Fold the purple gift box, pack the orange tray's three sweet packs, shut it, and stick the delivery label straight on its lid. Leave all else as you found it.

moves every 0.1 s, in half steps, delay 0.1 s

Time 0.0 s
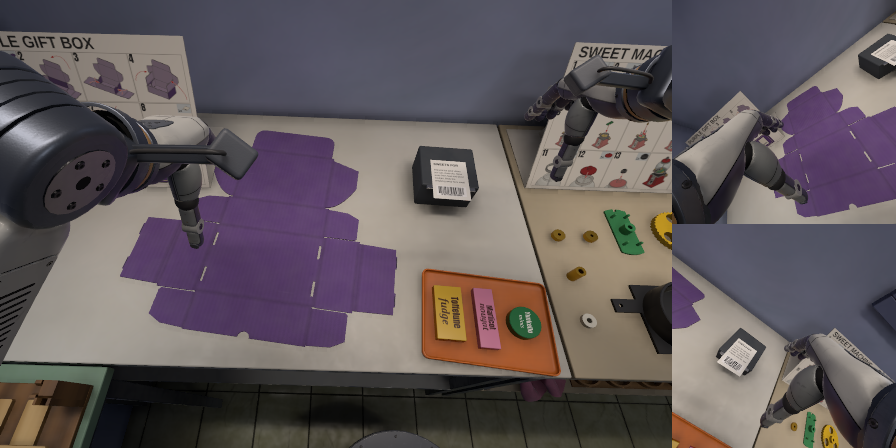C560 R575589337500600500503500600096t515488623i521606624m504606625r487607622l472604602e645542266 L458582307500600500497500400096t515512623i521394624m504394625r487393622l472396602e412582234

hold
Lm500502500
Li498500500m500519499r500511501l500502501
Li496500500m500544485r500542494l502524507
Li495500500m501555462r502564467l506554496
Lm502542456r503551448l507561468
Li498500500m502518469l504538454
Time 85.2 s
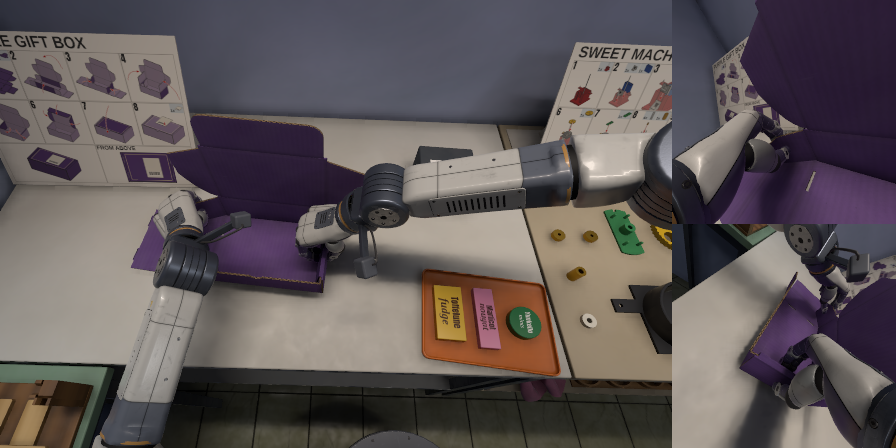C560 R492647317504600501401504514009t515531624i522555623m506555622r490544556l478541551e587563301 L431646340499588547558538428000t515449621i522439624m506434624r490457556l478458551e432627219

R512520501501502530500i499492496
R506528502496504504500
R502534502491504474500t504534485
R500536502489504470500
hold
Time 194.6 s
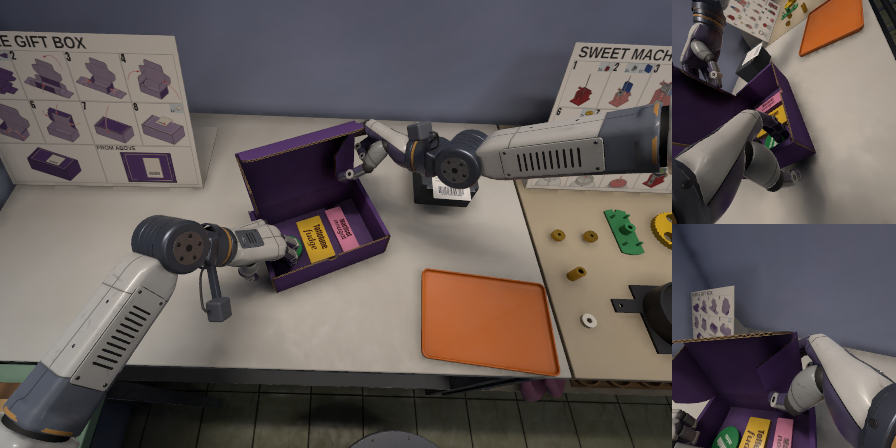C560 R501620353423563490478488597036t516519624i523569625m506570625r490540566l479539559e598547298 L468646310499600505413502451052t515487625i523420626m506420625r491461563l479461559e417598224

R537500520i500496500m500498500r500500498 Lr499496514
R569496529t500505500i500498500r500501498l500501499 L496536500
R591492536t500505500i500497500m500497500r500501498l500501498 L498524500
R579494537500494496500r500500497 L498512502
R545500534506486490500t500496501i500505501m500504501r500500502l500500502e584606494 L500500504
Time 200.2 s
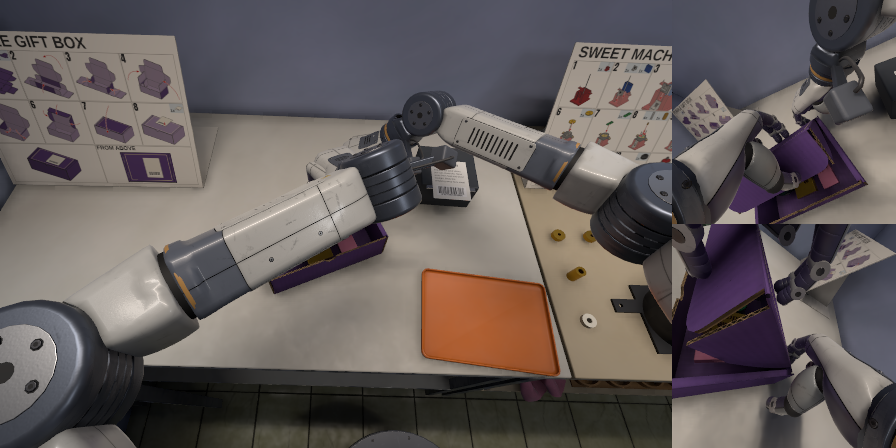C560 R510643355499600493402500519063t515508625i523586626m506586626r490541566l479539559e592583301 L501619330495599510537511408055t516489624i524420625m506420625r490460564l478461560e443569256

L502522492r500499505
Ri501499500 L498514498506500500500t501493500
L496506504502500500500
Ri501498500
Ri501498499
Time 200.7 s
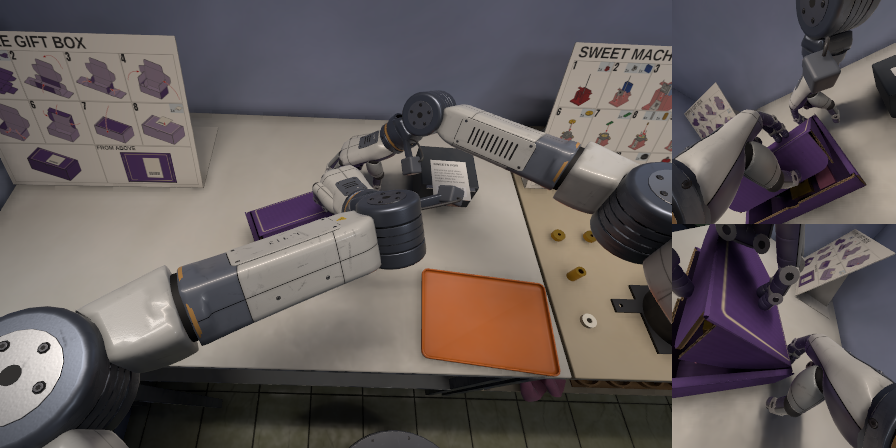C560 R510643355499600493402500519063t515508625i523587626m506586626r490541566l479539559e592583301 L502622328493598518537519409053t516488625i524420625m506420625r490460567l478461560e442571255

Ri501498499 Lt500493499
Lr501500501
Ri501498500 L498504502t499493499
L500512496510500504500r501500500
L502520490520500509500
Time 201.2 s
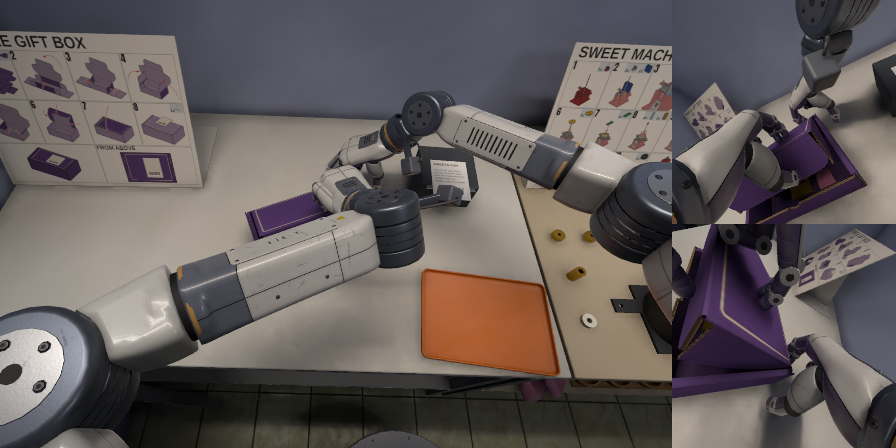C560 R510643355499600493402500519063t515508625i524586625m506586626r490541566l479539559e592583301 L502622328493598517537519409052t516487624i524420625m506420625r490459568l479461560e442571255

Ri500497501 L505526486526498511500t499493500
L504528488528498511500r500501499
L502530488528500511500t498493500e510522504
L502528490524500509500e510518504
L496522490500498500500r499501498e496506498
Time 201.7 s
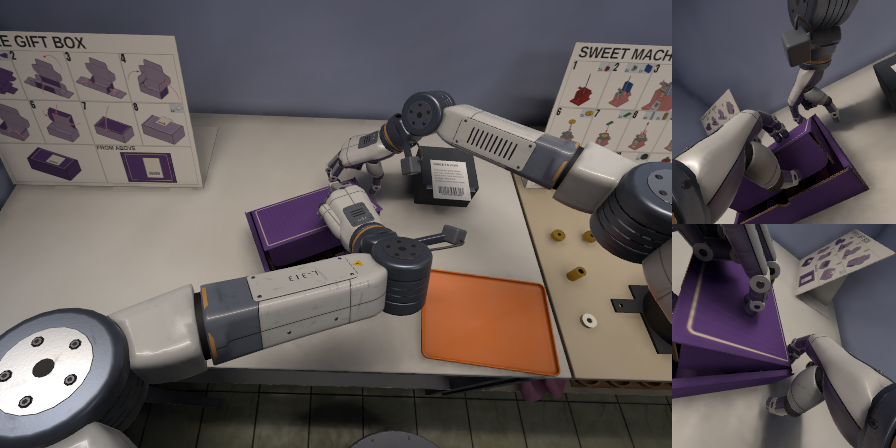C560 R509643355499600493402500519063t515508625i524586626m506586626r490541566l479539559e592582301 L503628325484591538534541415052t516487625i524420625m506420625r491459568l479461560e443576256

L492514490476498489500t498493499e490500494
L495510484467498487500e484492491
L501512478467500487500
L503516482465500487500m499505500
L504518488465500485500t500499500
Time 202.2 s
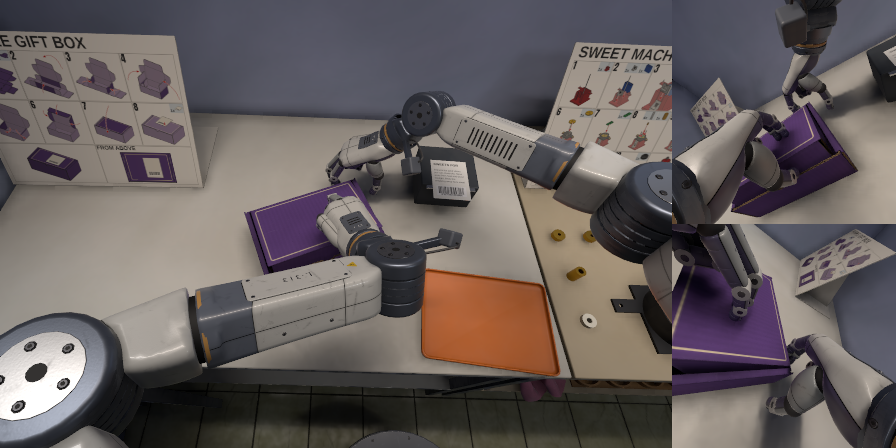C560 R510644355499600493402500519062t515508625i524584626m506586626r490541566l479539559e592583301 L503632321490597523537524410050t514483624i524419625m507416626r490460566l479461560e441576255

Ri500501500 L504518492469500487500t501504500m499505499
L502516496474500489500t501506500m500504499
L500512498480500493500
Ri500501500 L500508500486500493500
L500508500t500501501m500498501
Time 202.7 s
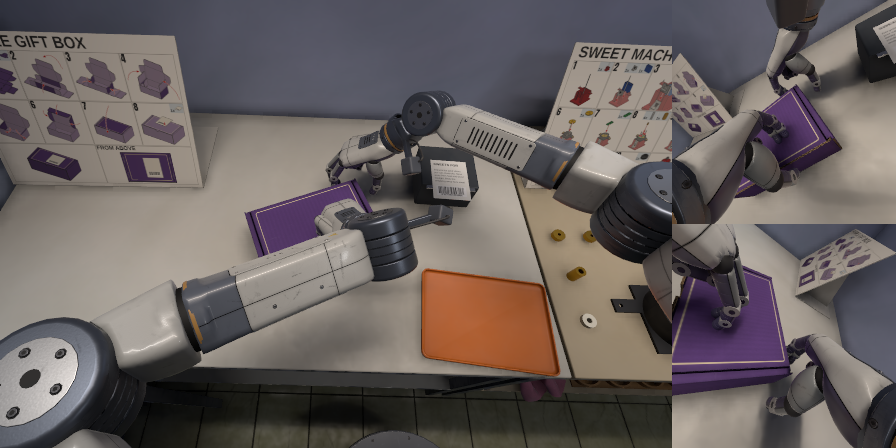C560 R510643355499600493402500519062t515508625i524585626m506586626r490541566l479539559e592583301 L504635318501600497538497408051t515486624i524419625m506422625r490460566l479461560e441577255

L500510500494500498500
L500510500496500500500i500502501
Lm500497500
hold
R502486508t500511500i500490500m500488500 L500494498498512500500t500489500i500512500m500509500
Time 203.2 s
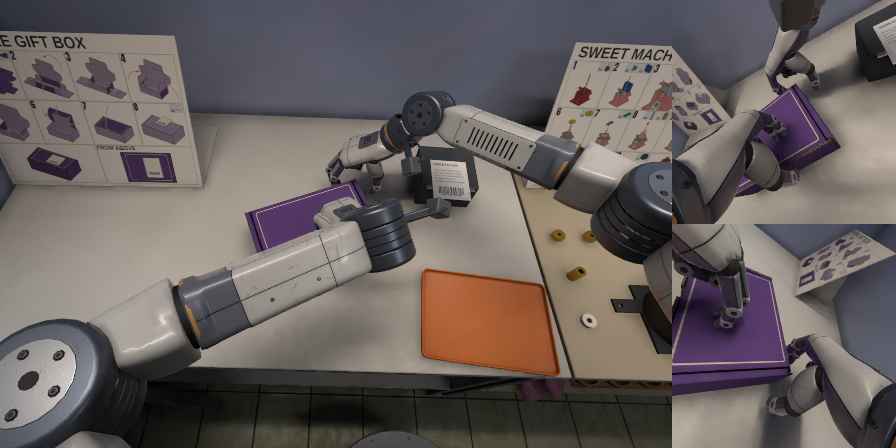C560 R510643355499600493402500519063t515508625i524585626m506586626r490541566l479539559e592583301 L504635318502600495538495408052t515487625i523419625m506421625r490460566l479461560e441577255

R505458518i500489500 L498462496498536500500m500512500e473472483
R511430524504506502500t500511500i500489500m500488500 L486438499500554500500t500494500i500507500m500507501e453460470
R517414519512516506500t500510500i500494500 L464432504502560500500t501490498i500504499m500504499l500500499
R530416507519530513500t500503500i500493500m500494500 L444450508502558498500t500498500i500502500m500501500l501500500
R542420500527540519500t500503500 L431464513502558498500t501492498i500505499m500505498r500499499l500500499
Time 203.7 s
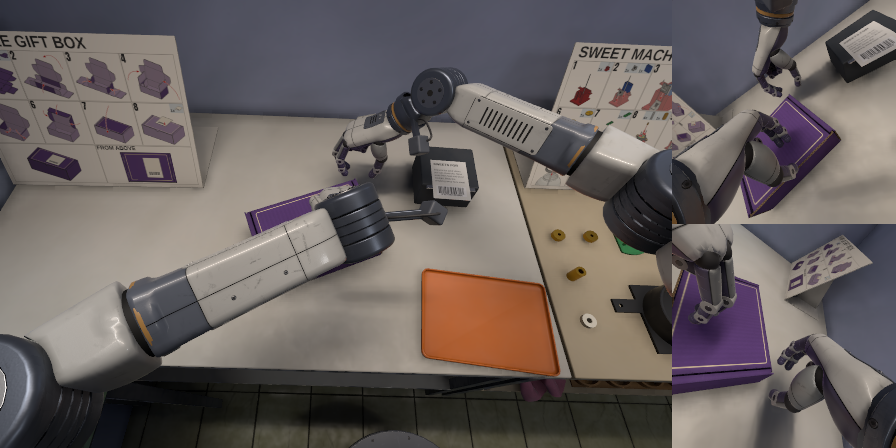C560 R512629359496600499404496526035t515522625i524572626m506572626r490541566l479539559e601574302 L500624318500600495503495400029t515474624i523430625m506430625r490460566l478461559e430571247

R549436488529542521500t500502499i500497499m500497499 L429478515502554498500t500502500i500501500m500501500r500499500l500500501
R545460476525536519500t500509498i499495498m500496498r500500499l500500499e593434474 L439486513504546498500t500502500i500499500
R543480468521532515500t500502500i500500499m501500500r500499500l500500501e575450473 L447492512502538498500r500500501
R543490466519528515500i500501501m500501501l500500501e569490475 L449494512502536500500l501500500
R543496466519528515500r500500501l500500501e573542475 L449494512502536500500
